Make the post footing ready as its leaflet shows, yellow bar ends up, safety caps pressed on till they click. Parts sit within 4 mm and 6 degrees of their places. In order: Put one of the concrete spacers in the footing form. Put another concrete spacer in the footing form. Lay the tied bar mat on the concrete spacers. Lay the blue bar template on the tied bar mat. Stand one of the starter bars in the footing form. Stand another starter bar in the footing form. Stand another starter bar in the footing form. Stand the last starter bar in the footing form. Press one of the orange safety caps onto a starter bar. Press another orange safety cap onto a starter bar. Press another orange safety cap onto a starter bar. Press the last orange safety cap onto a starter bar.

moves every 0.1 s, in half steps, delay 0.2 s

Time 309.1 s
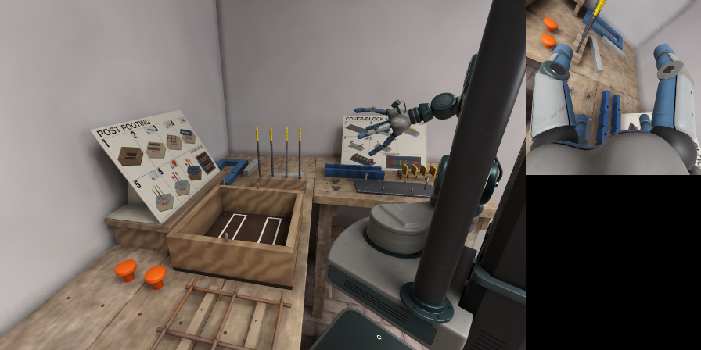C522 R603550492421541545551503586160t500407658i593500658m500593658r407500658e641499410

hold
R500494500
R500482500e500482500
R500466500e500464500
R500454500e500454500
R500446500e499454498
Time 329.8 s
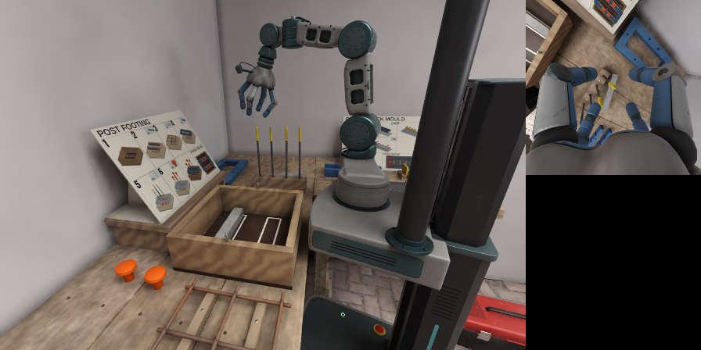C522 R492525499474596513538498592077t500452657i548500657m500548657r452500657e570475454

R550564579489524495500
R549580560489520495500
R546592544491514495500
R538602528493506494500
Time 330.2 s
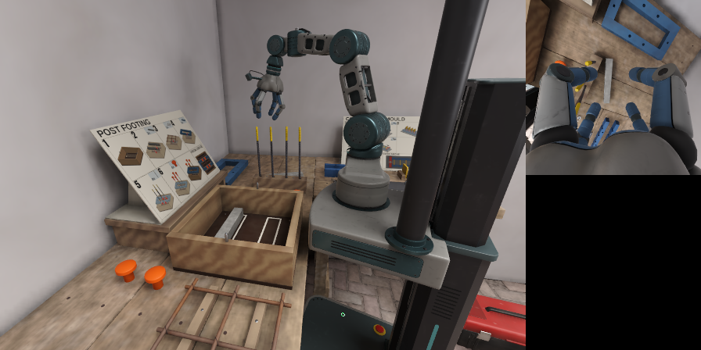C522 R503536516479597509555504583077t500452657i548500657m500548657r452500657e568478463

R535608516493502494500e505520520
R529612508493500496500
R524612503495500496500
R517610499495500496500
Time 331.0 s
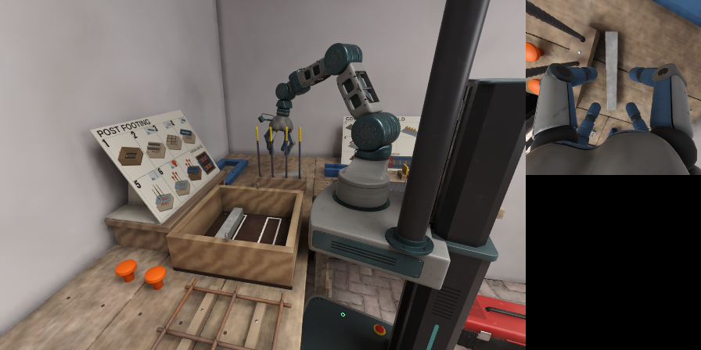C522 R515583522486599499559509580077t500452657i548500657m500548657r452500657e566486473

R500544500
R501522498e498514506
R501506498
hold
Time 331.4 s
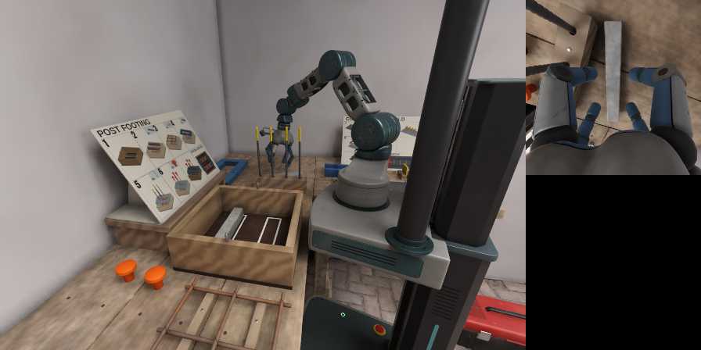C522 R515592521486599498559510580077t500452657i548500657m500548657r452500657e564490476

hold
hold
R500524500t500505500i495500500m500495500r504500500
R500548500
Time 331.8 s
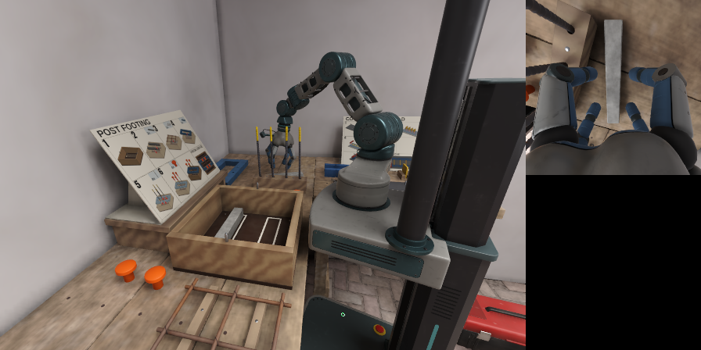C522 R515592521486599498559509580077t500452657i548500657m500548657r452500657e564490476

R499562502t500505500i495500500r504500500
R500560500500500500500t500505500i495500500m500495500r504500500
R500552500t500505500i495500500m500495500r504500500
R500540500t500505500i495500500m500495500r504500500
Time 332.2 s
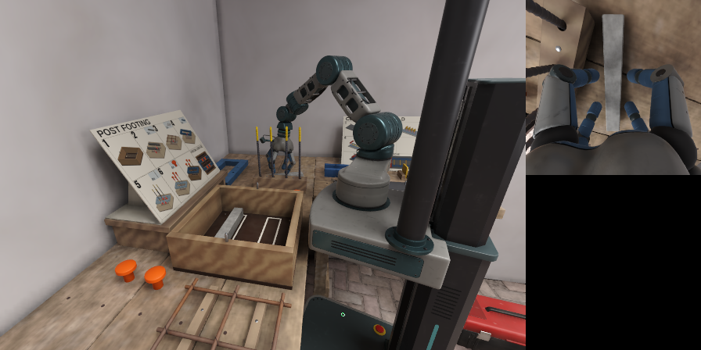C522 R515602522486599498559510580067t500457657i543500657m500543657r456500657e561495480

R500520500t500505500i495500500m500495500r504500500
R501506498t500505500i495500500m500495500r504500500
Rt500505500i495500500m500495500r504500500
Rt500500499i501500500m500499500r504500500
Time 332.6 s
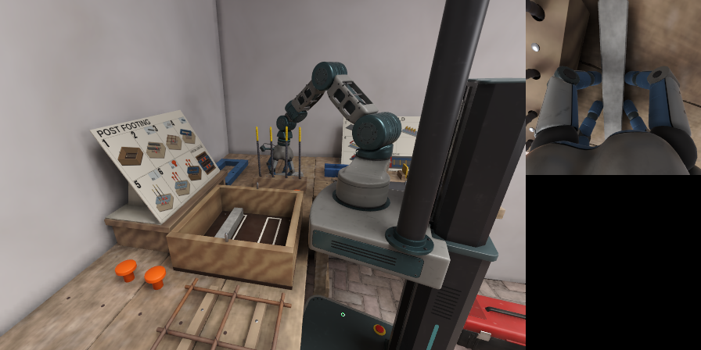C522 R515609521486599498559510580055t500463657i537500657m500537657r460500657e559497482

Rt500499500i501500500m500501500r504500501
Rr504500501
Rt500505499i491500498m500492498r506500499
Rt500515494i477500491m500477491r520500491
Rt500523490i465500483m500465483r533500483
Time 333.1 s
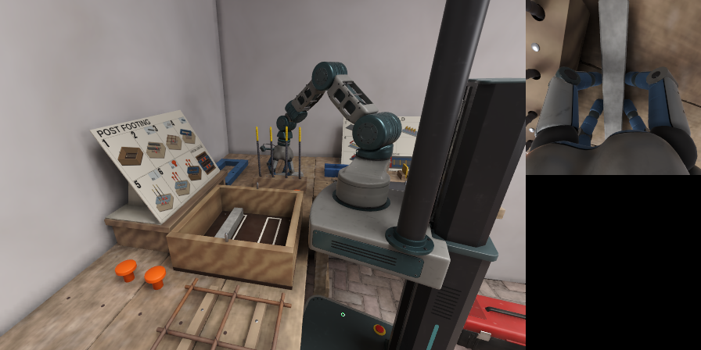C522 R515609521486599498559510580054t500464658i537500658m500537658r465500658e559497482

Rt500524489i464500481m500463481r535500481
hold
Rt500522490m500465482
hold
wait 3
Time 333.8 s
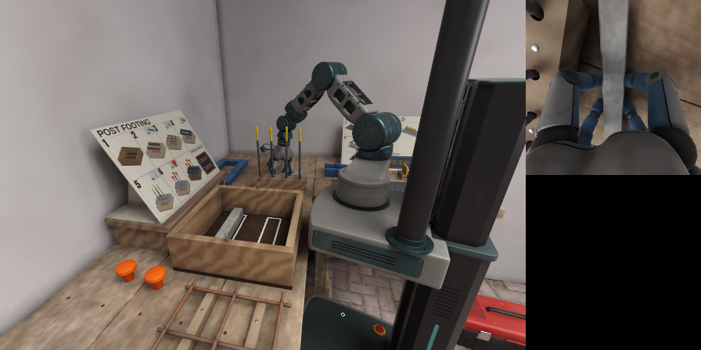C522 R515609521486599498559509580046t500467656i533500657m500533657r467500657e559497482

R500496500
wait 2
R500472500
R500444500
R500414500502500501500
R500394500504500501500e529460463
R499382502505500504500e534460460
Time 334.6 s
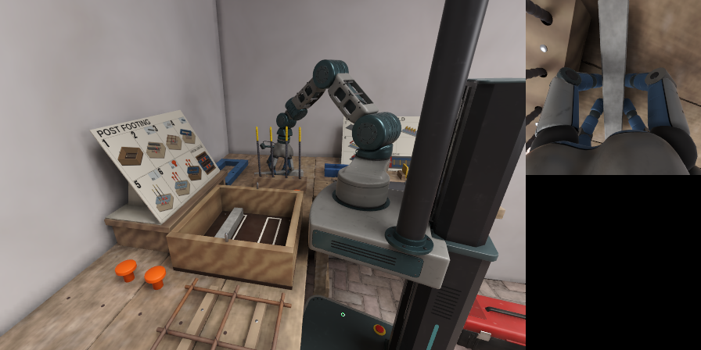C522 R515602521486599498559509580046t500467656i533500657m500533657r467500657e562492478

R499380502505500504500e535460458
R500380500507500504500e532464459
R498382499509500505500
R498380499509502505500
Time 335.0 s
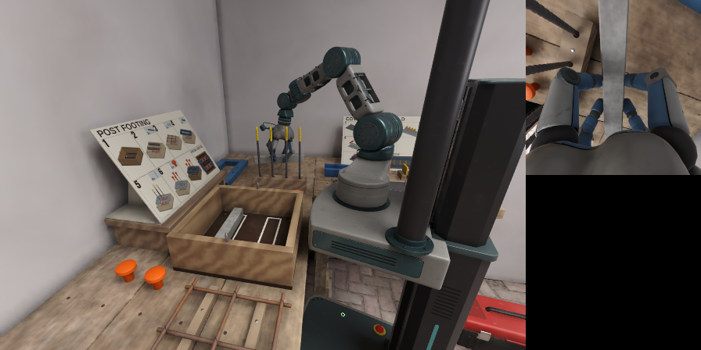C522 R515576522484599503559507581046t500467656i533500657m500533657r467500657e569484469

R497382497510500503500
R493384494510498503500t500521491m499465481
R493384488510494503500
R493384479510486503500
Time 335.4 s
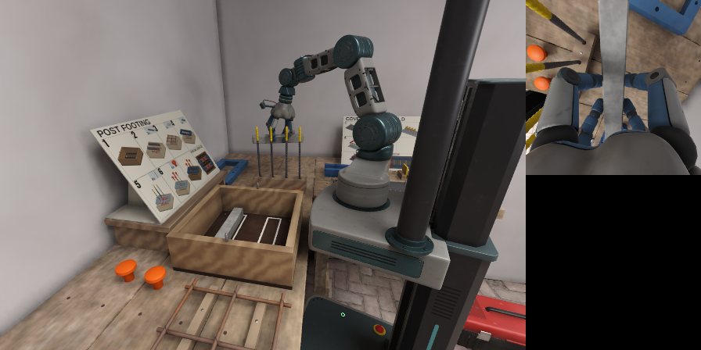C522 R515555521481598509559504581046t500467656i533500657m500533657r467500657e574478461

R492386471508478500500
R490394455509474498500
R486404440509470496500
R484426418507468496500
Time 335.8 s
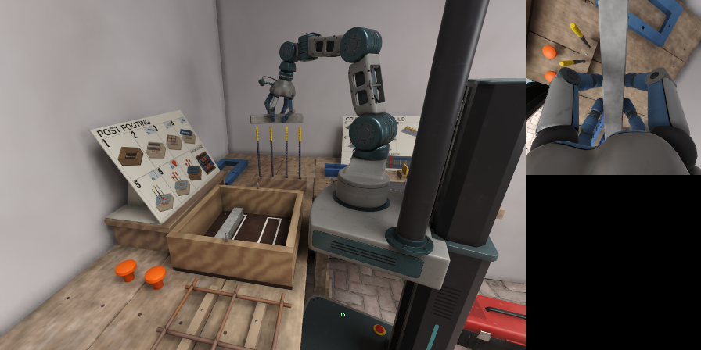C522 R513531517479597513549499587046t500467656i533500657m500533657r467500657e576475456

R484448402507466498500m499465481
R482476389505462497500m499465481r533500483
R484498383503462497500m499465481e539494457
R483518385501460496500m499465481
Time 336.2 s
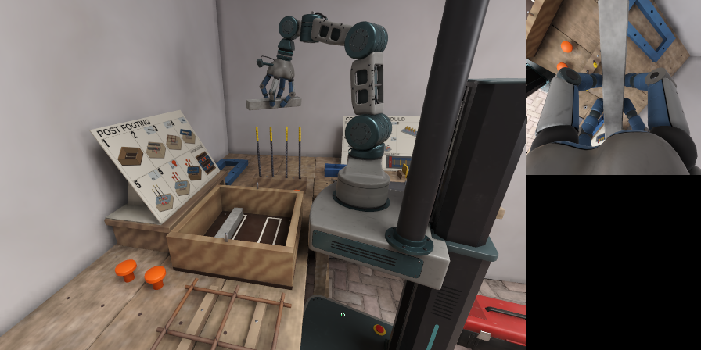C522 R510517499477596514528492596046t500467656i533500657m500533657r467500657e580473448

R489528387501460496500m499465481
R486534388499462496500m498465481
R484538389498462493500i465500481m498465481
R487542392495462495500m498465481
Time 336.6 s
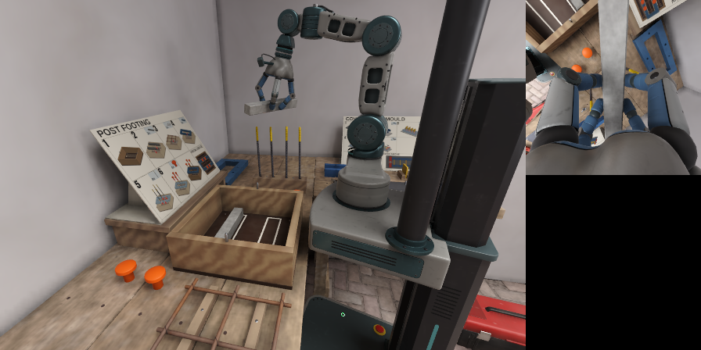C522 R507521476477597509500491600046t500467656i533500657m500533657r467500657e588473442

R490546395495462495500m498465481
R490550395493464494500m498464481
R488552397491466493500m498464481
R489554401491468493500m498464481
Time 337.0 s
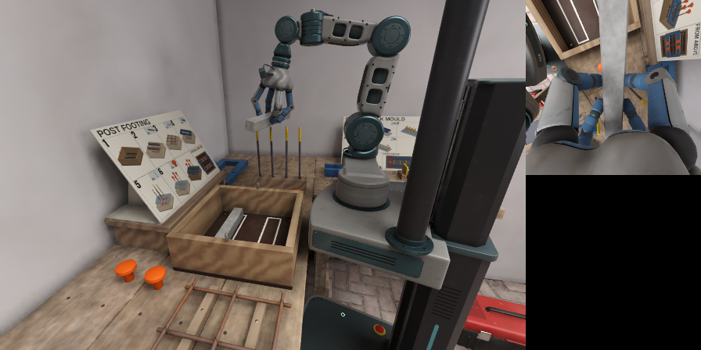C522 R505531454480598501473493596046t500467656i533500657m500533657r467500657e589474444

R490558404491470493500m498464481
R490562404492476491500m498464481
R490564405492480491500m498464481
R491566408492488491500m498464481e442498492
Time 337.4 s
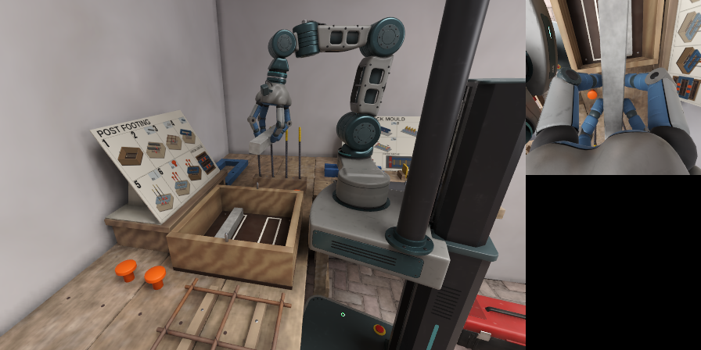C522 R503545431486599492450500587046t500467656i533500657m500533657r467500657e582473447

R493568409492496491500m498464481
R494570413494500492500m498464481
R490572418496500493500m498464481
R492570433498500493500m498464481
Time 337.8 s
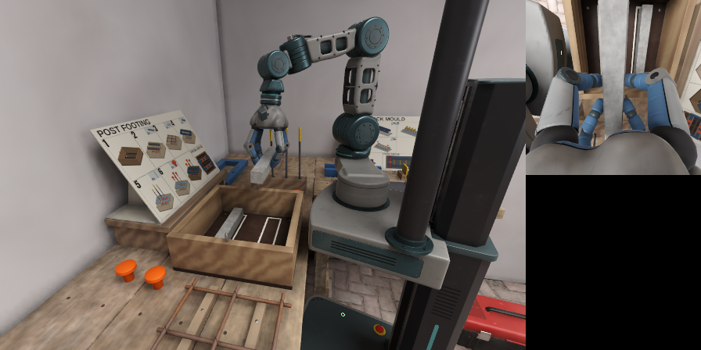C522 R501558414492599488446506584046t500467656i533500657m500533657r467500657e569473445

R496564447499500496500m498464481
R497552466499500498500m498464481
R499540481m498464480
R498522491m498464480
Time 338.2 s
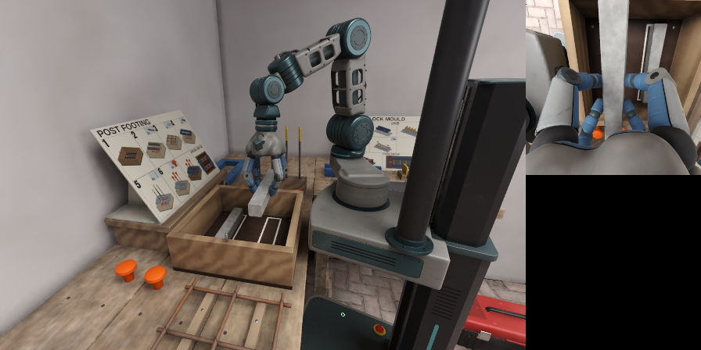C522 R500572401496599487446509583046t500467656i533500657m500533657r467500657e557475440

Rm498464480
Rm498464480
Rm497464480
Rm497464480
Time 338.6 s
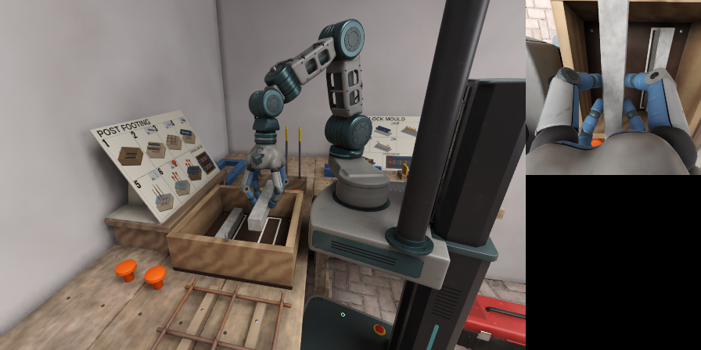C522 R500577399497599487446509583046t500467656i533500657m500533657r467500657e555475439

Rm497464480
Rm497464480
R502498501m497464480
Rm497464480
Rm497464480
R500496500m497464480
Rm497464480
Rm497464480
R500508500502500499500m497464480
R502528501507500498500m497464480
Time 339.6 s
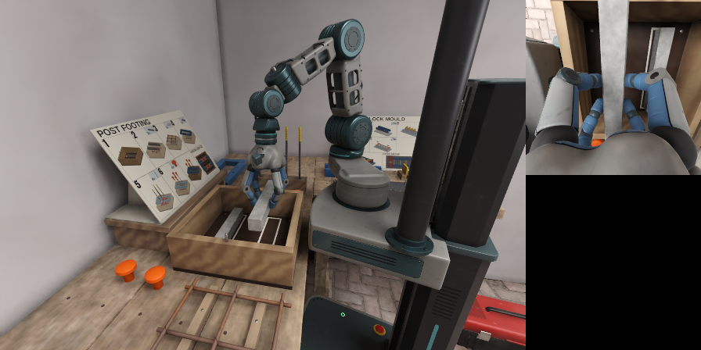C522 R500577399497599487446509583046t500467656i533500657m500533657r467500657e555475439

R502550501507500498500m497464480
R502568501m497464480
R502574501m497464480
R502572501m497464480
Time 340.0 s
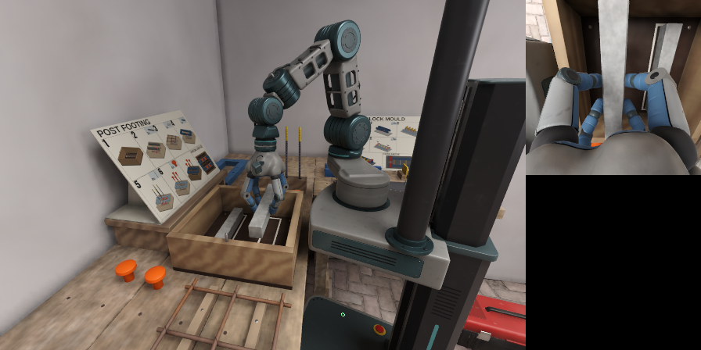C522 R500585399498600490446507584046t500467656i533500657m500533657r467500657e549477435

R500560500m497464480
R501550502m497464480
R501538502m497464480e477520485
R502528501m497464480e487516488
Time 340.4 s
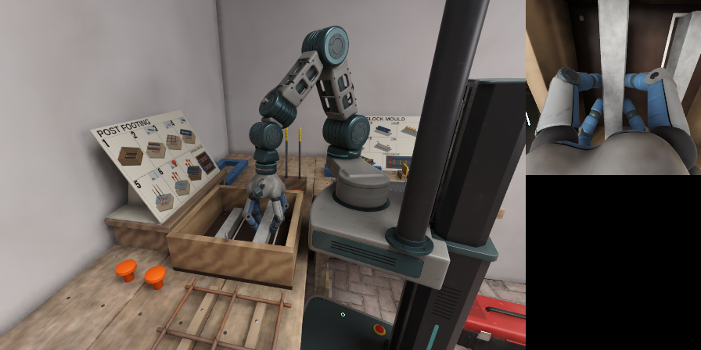C522 R500601399498600490446507584046t500467656i533500657m500533657r467500657e540481431

R500514500500500500500t500521492m497464480e491510493
R500504500m497464480e499506498
Rm497464480e500502500
Rm497464480
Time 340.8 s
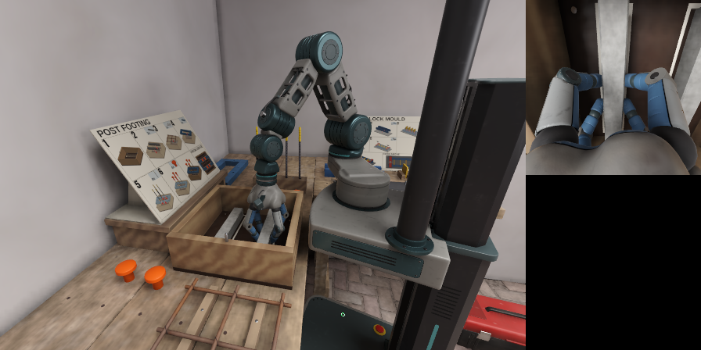C522 R500606399498599490446507584046t500467656i533500656m500533657r467500657e538483429

Rm497464480
R500500500t500516494i473500487m497472486r526500488
Rt500505499i490500497m499490497r509500497
Rt500499500i501500500m500501500r499500500
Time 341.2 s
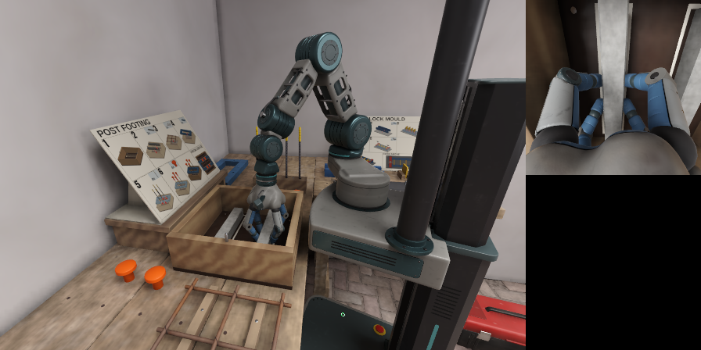C522 R500606399498599490446508584046t500467656i533500656m500533657r467500657e538483429

Rt500497500i503500500m500503500r497500500
Rt500495500i505500500m500504500r496500500
Rt500491500i509500500m500509500r491500500
Rt500490501i509500501m500510500r490500500
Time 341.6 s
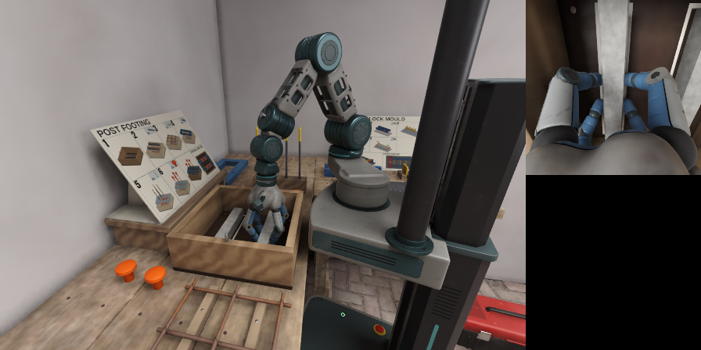C522 R500606399498599490446507584054t500464657i537500657m500537657r463500657e538483429

Rt500495501i505500501m500506500r494500500
Ri502500500m500502500r498500500
hold
hold
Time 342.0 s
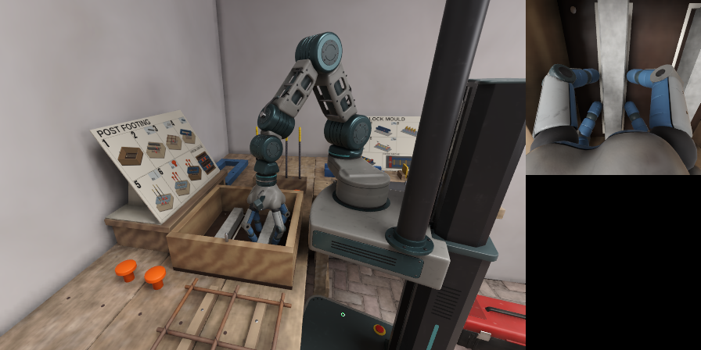C522 R500606399498600490446507584069t500456658i544500657m500544657r455500657e538483429

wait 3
R500498500
R500484500
R500468500
R502458501
R500460500
R500476500
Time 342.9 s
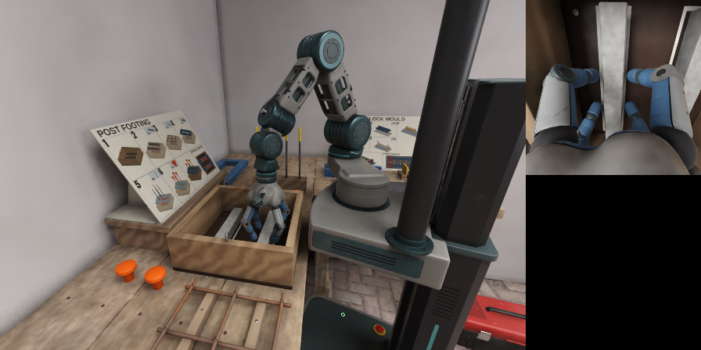C522 R500600399498600490446507584069t500456658i544500657m500544657r455500657e541481431

hold
R500500500
hold
hold
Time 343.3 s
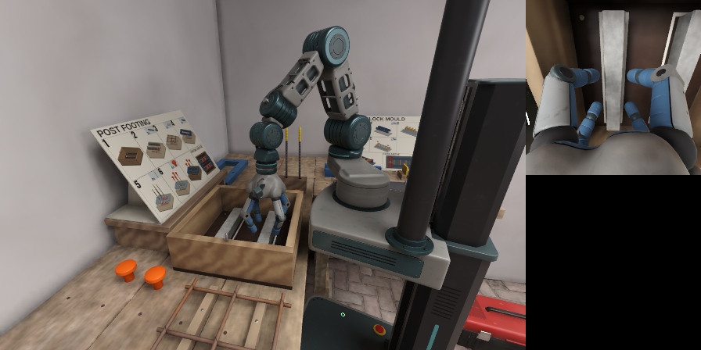C522 R500597399498600490446507584069t500456658i544500657m500544657r455500657e543480432

R498476493t500512500i489500500m500488500r512500500
R497452480502500501500
R494436455t500513500i489500500m500488500r512500500
R493434431504500499500t500506500i495500500m500495500r505500500
R487438413i496500500m500495500r505500500
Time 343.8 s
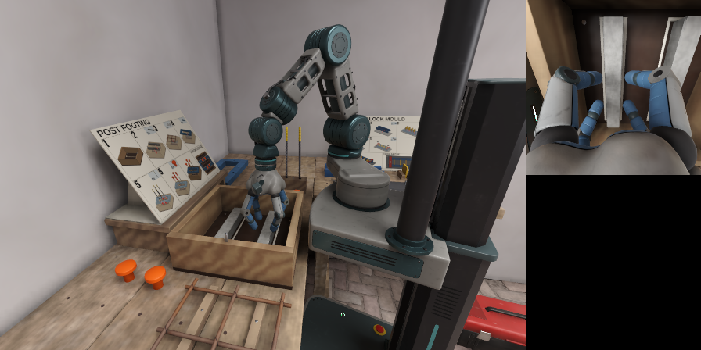C522 R500589395498600491446506584047t500468658i534500657m500534657r466500657e546478433

R484446404504500499500t500503499i497500499m500497499r504500499e459496469
R481456399505500497500t500508497i489500496m500489496r512500496
R476466393505500497500t500501500i498500500m500499500r501500500
R476476393504500499500t500498501
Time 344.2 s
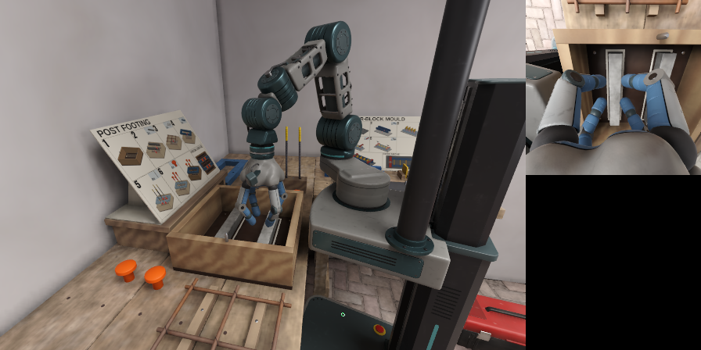C522 R497577376499600494446504584035t500473657i529500656m500528656r473500656e539477427

R473486392504500501500
R468498393504500499500
R466508394t500499500i501500501
R465520396502500501500
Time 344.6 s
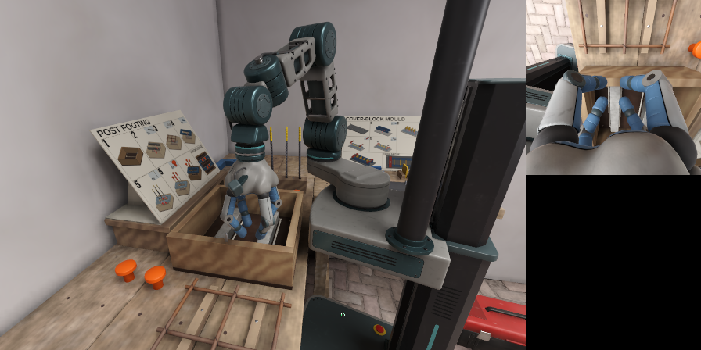C522 R492574356500600498446502584037t500472657i528500657m500528657r472500657e527482411

R462532402502500501500
R460546407
R461556418
R466560436499500502500
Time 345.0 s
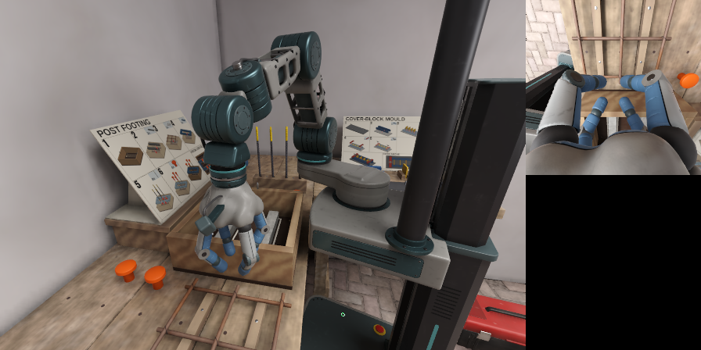C522 R484579335501600500446500584038t500471657i529500658m500529657r471500657e515491392

R474560453
R481554472e482536468
R489542487e490528483
R495524496e497518495
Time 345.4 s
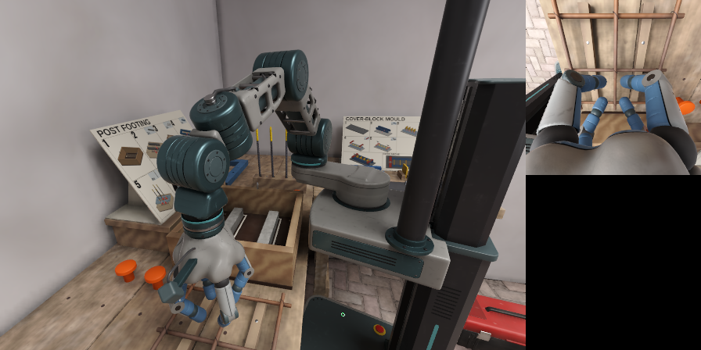C522 R478591322501600501446499584038t500471657i529500658m500529657r471500657e509500380

Re500504500
hold
hold
R500518500t500505500i495500500m500496500r504500500
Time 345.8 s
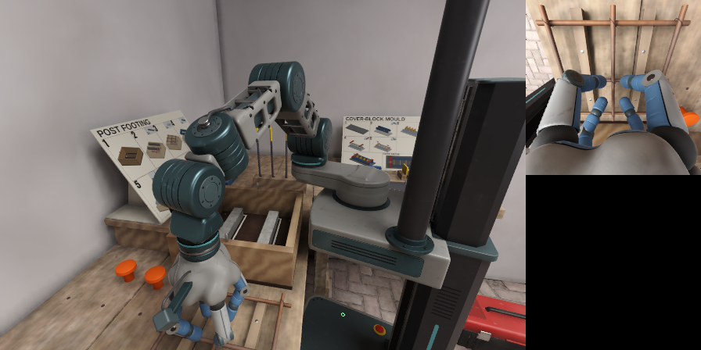C522 R477595321500600500446500584038t500471657i529500658m500529657r471500657e508502379

R502536501
R502546501t500505500i494500500m500496500r505500500
R500542500t500505500i494500500m500496500r505500500
R499536502t500505500i494500500m500496500r505500500
